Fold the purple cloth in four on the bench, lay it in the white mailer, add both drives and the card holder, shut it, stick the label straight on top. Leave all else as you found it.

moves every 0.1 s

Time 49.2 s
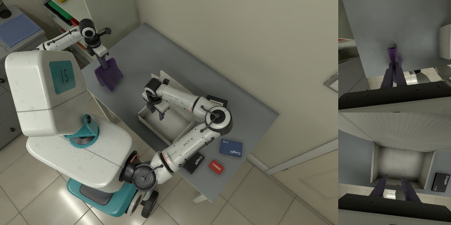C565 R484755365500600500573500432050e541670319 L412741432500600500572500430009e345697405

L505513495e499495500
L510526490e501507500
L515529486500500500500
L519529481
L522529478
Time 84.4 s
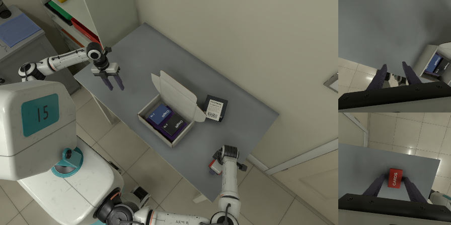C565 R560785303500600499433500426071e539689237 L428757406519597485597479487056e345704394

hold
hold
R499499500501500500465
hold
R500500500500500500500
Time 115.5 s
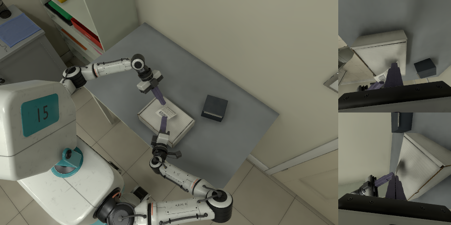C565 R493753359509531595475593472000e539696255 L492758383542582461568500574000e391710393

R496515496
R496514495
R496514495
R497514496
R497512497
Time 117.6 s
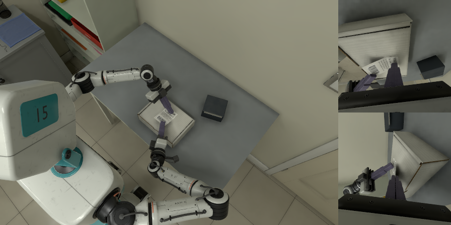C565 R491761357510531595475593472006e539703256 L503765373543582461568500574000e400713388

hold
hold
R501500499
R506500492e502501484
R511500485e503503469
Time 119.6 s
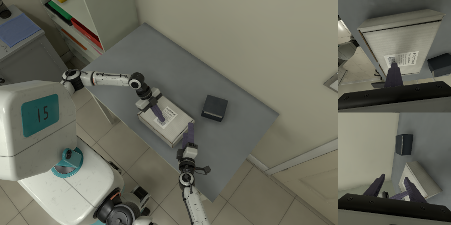C565 R522742341509531595475593472070e530695208 L491764360542582462568500574000e388714392

L495512495
L499509498
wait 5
R501501500
hold
hold
hold
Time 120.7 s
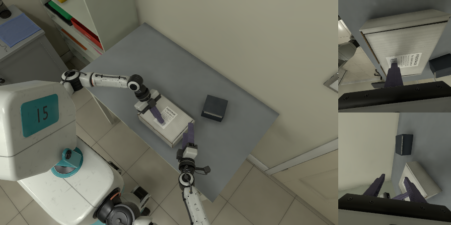C565 R522742340509531595475593472070e530695208 L490766359543582461568499574000e386716393

L499496499
L499487500500500501510
L497478504500500500508
L491475508500500500524
L483475516
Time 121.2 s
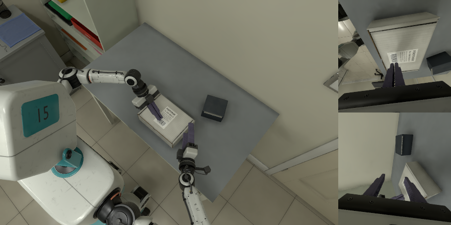C565 R522742340509531595475593472070e530695208 L487756362543582462567500574009e385712394

L477474522500500500540
L473473525
L472472526500501500538e475484506
L473474524
L475476522500500501509
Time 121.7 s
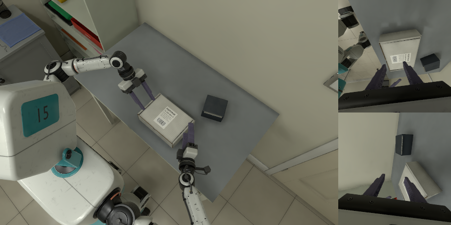C565 R522742340509531595475593472070e530695208 L474743374543582461568499574060e372705397

L480481518
L485486514
L492493508
hold
L500500500
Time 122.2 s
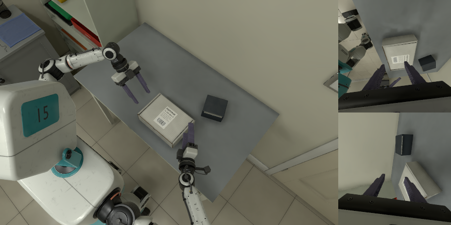C565 R522742340509531595475593472070e530695208 L467737380542582462568500574070e367702398

hold
hold
hold
hold
hold
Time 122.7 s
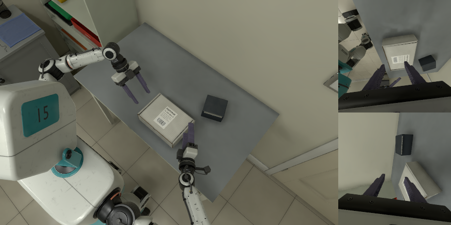C565 R522742341509531595475593472070e530695208 L467737380542582462568500574070e367702398

hold
hold
hold
hold
hold
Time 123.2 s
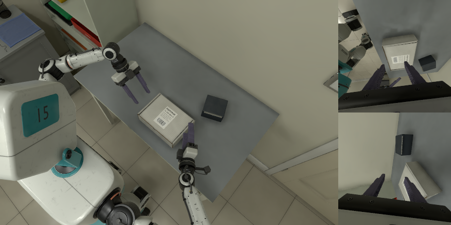C565 R522742341509531595475593472070e530695208 L467737380542582462568500574070e367702398

done
